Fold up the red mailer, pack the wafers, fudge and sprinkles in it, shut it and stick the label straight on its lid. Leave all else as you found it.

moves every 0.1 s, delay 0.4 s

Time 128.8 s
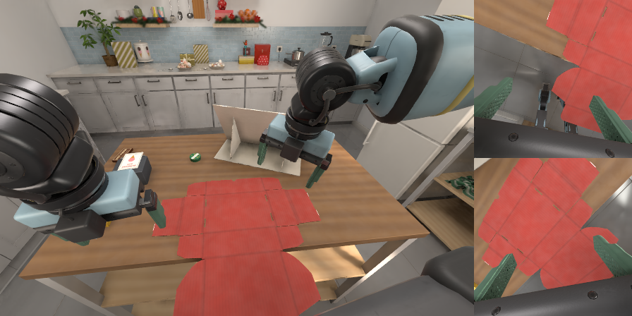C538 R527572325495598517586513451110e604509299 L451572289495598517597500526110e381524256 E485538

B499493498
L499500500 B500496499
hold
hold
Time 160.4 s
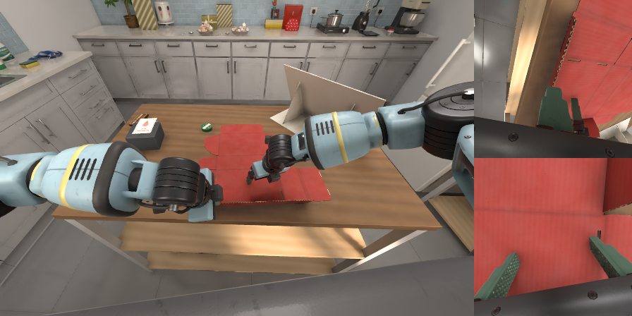C546 R522633349489595531594500534099e589540309 L483610311519591537490465593000e397555287 E493546

L491522508
L497508504
L500501501500500500500
hold
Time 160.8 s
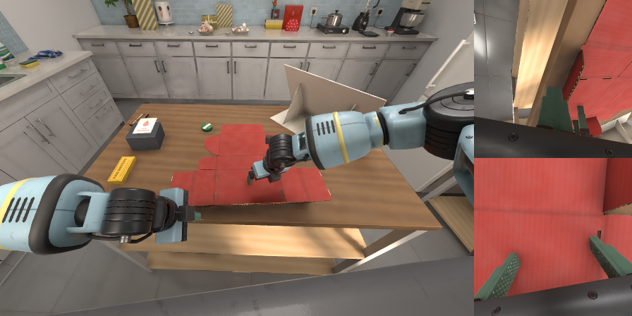C546 R523633349489595531594499534099e590540309 L472616305530587538492462592000e380559272 E493546

hold
hold
L500501501
hold
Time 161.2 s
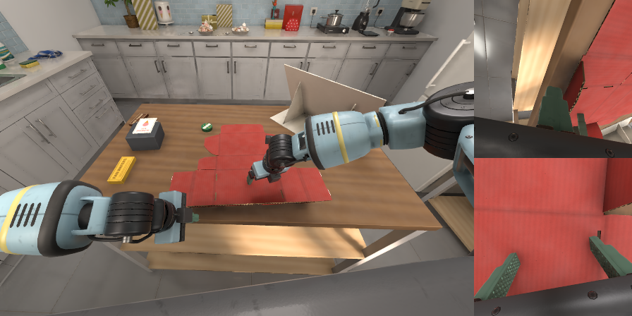C546 R522633349489595531594499534099e590540309 L469621306531587538492463592000e378562269 E493546

hold
L501501501
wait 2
L496510512500502500500
L493518522500503500514e499499499
L494511525
L498498524500501500528
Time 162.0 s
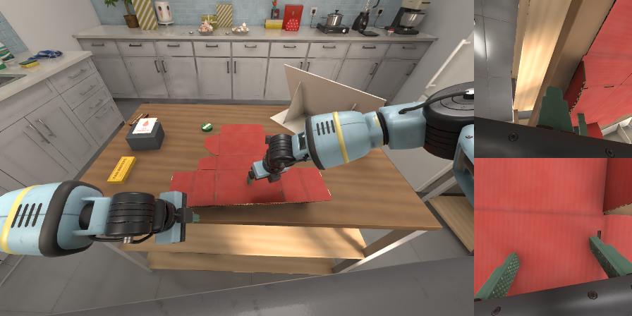C546 R522633349490595531594499534099e590540309 L470621306531587538492463592000e378562269 E493546

L501495518
L505496513500500500518
L509496511
L513496510500500500516
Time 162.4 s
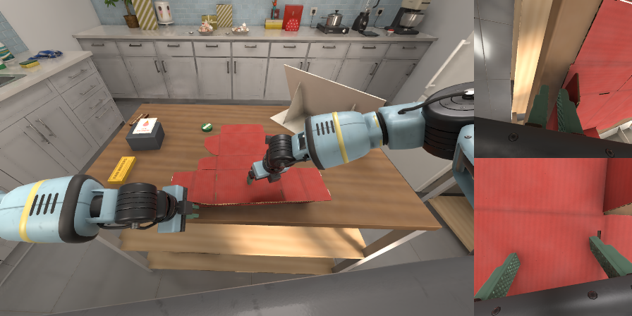C546 R523633349490595531594499534099e590540309 L467626313532587537495463593014e378562270 E493546

L521497509
L527498508500500500496
L529500504
L528502501500500500479e522503515
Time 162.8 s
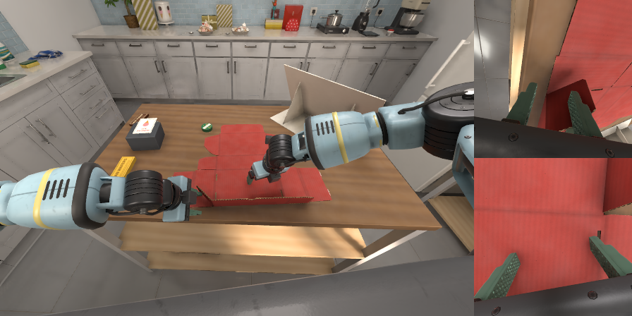C546 R523633349490595531594499534099e590540309 L470624320532587537495463593052e381561273 E493546

L525502498e520503513
L522502496500500500480e516504510
L517503496e512505507
L512502497500500499488e509504504
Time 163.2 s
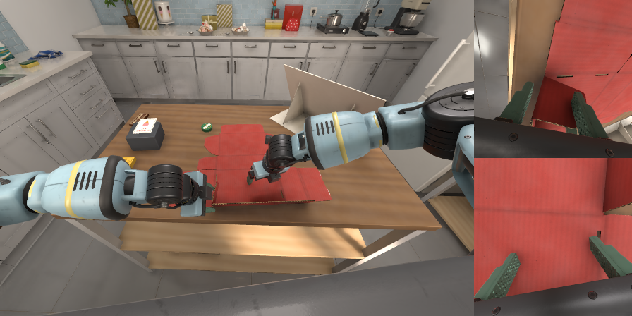C546 R522633349490595531594499534099e590540309 L481623322532587536495463593048e389562280 E493546

L508502497
L505502498
hold
L500499500500500501518
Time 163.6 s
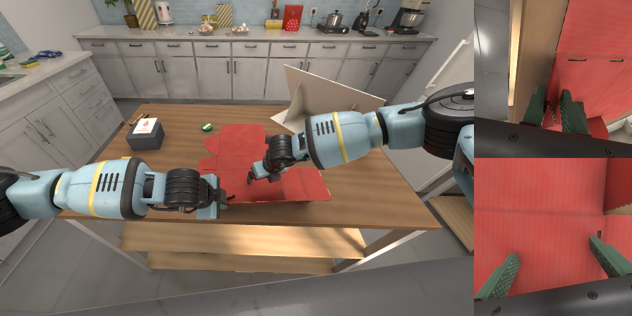C546 R522633349490595531594499534099e590540309 L489624321532587537495463593022e397564285 E493546

L497489498
L494476496
L487464496
L481460500500502501492
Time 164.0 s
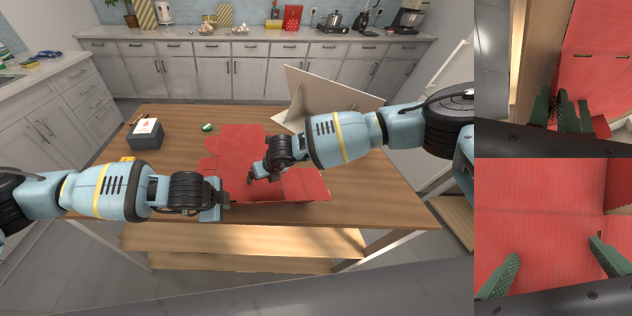C546 R522633349489595531594499534099e590540309 L491624320532587537495463593013e399565285 E493546

L477471515500513506500
L475488530499523511485e493471498
L475498540499528514500e502473503
L475502544499528514494e510481507
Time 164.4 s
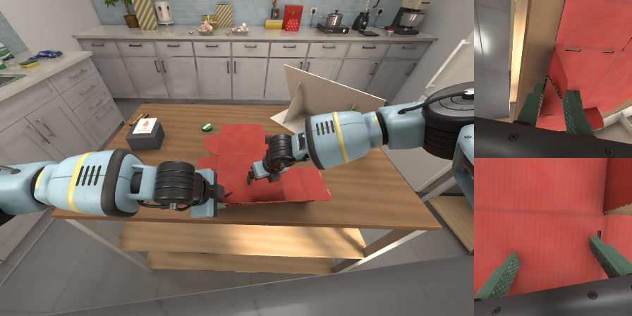C546 R522633349489595531594499534099e590540309 L487612318532587537495462593030e395559284 E493546

L475504546499529515500
L474504547500530515494
L474509544500529514500
L475516541500527514500
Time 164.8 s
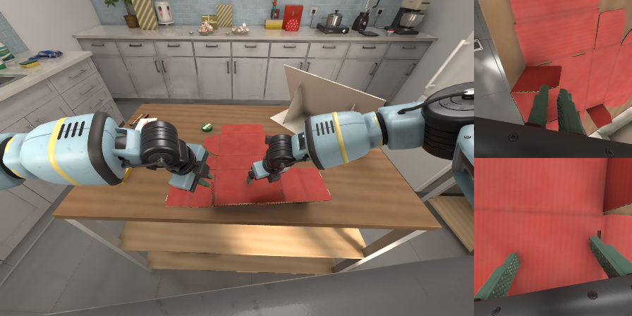C546 R522633349489595531594499534099e590540309 L476607331528593526533466588008e391547283 E493546

L479522536501524512500
L483526531502521509500
L484530527502519508500
L484534525502518508500
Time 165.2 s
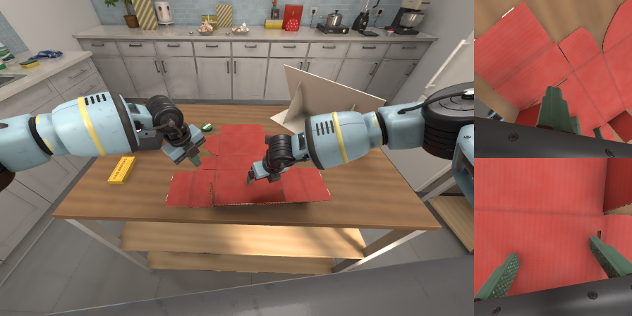C546 R522633349490595531594499534099e590540309 L465610350516598515572478565000e399545288 E493546

L487533521502515507500
L491529516502511505500
L495524510502507503500
L498520504
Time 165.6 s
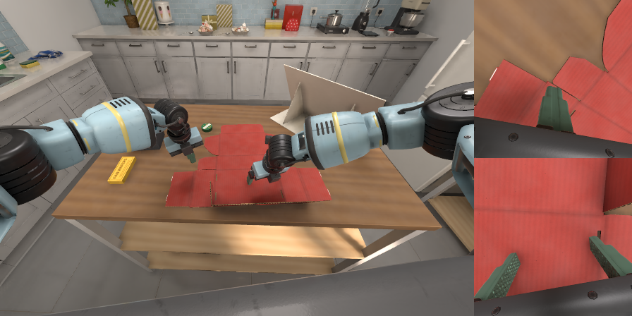C546 R522633349490595531594499534099e590540309 L457621363507599513591488539000e410551293 E493546

L500513501
hold
hold
L504508501
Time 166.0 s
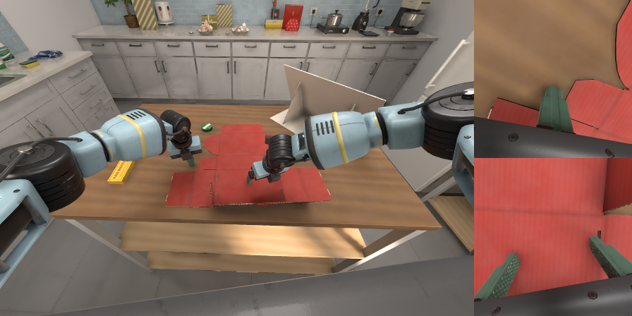C546 R522633349490595531594499534099e590540309 L453633368503599514597493525000e418558294 E493546

L508507501
L511506501
L515505502500500499500
L515505502
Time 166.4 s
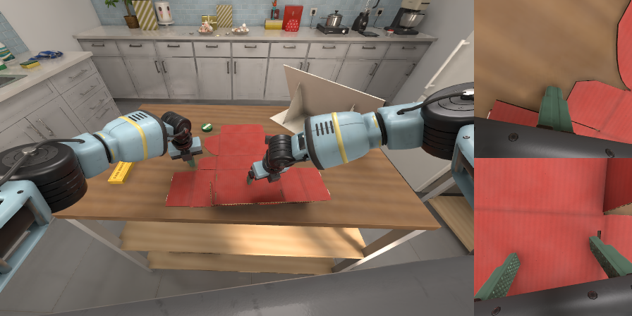C546 R522633350489595531594499534099e590541310 L453633369503599515597494525000e418559295 E493546

L511504501
L508501501
L507496501
L508490501
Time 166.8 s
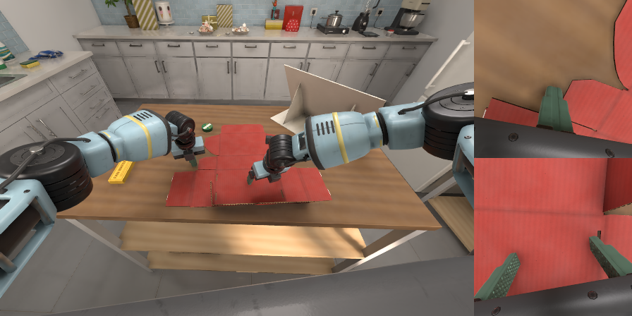C546 R523633350489595531594499534099e590540309 L456633369501599514597496525000e421559295 E493546

L509484501
L512482501
L512483501
L500491500
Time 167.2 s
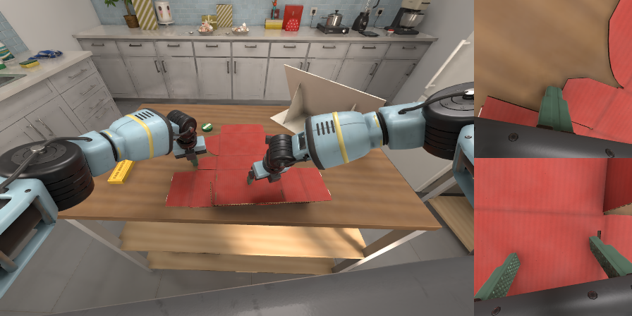C546 R523633349490595531594499534099e590540309 L457631369501599514597495525000e422559295 E493546

L487501499
L486519500
L494531501
L506525501
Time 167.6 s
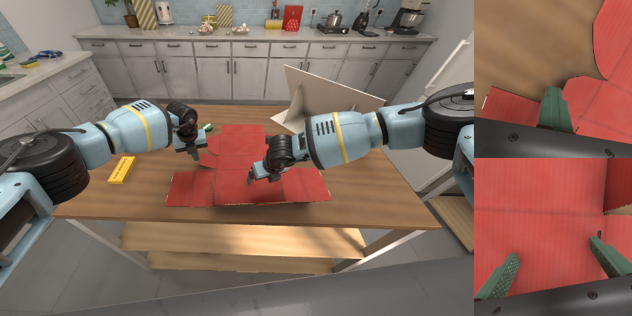C546 R523633349489595531594500534099e590540309 L459624369502599514597495525000e421555296 E493546

L512508501
L512500501
L506496501
L506489501
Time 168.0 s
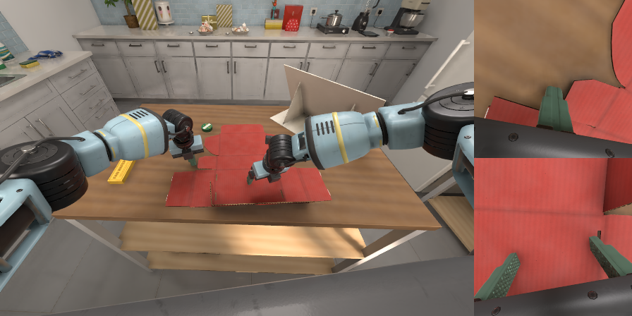C546 R523633349489595531594499534099e590540309 L455633368503599514597494525000e419558295 E493546

L507485501
L511483501
L515482501
L522483502
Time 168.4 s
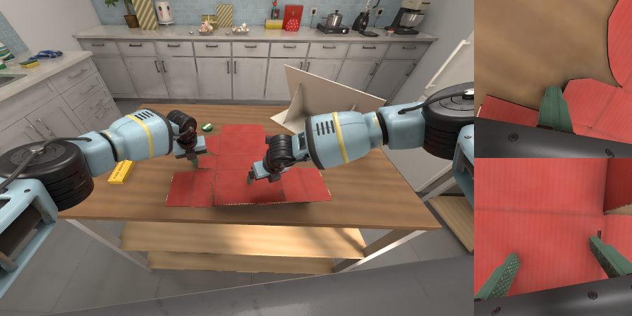C546 R523633349490595531594499534099e590540309 L457631369502599514597495525000e421559295 E493546

L528485502
L534490503
L536496503
L534501503
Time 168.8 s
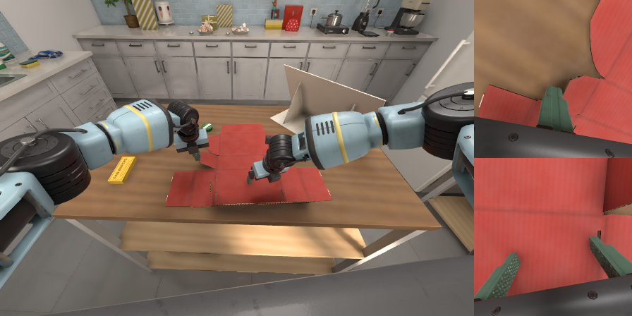C546 R523633349490595531594499534099e590540309 L461623369502599514597495526000e422555296 E493546

L532507502
L529516502
L524522502
L517525502
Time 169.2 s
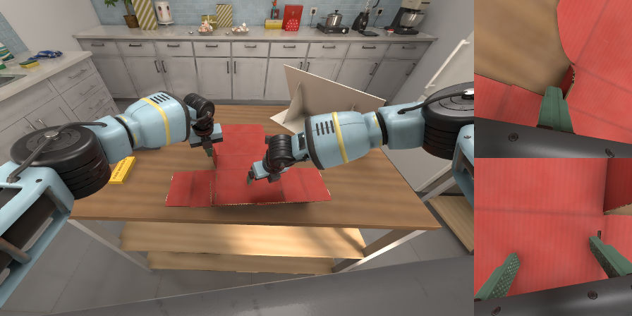C546 R522633349489595531594499534099e590540309 L473619369502599514597494525000e431553297 E493546

L510524501
L505516501
L501503501
L499488501
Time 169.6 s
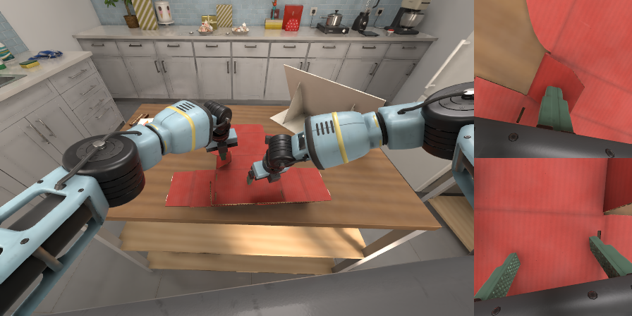C546 R522633349490595531594499534099e590540309 L486626370503599514597494525000e446557297 E493546

L497473500500500500511
L495465496500502500500
L495466489501505501527
L495469483502508501500
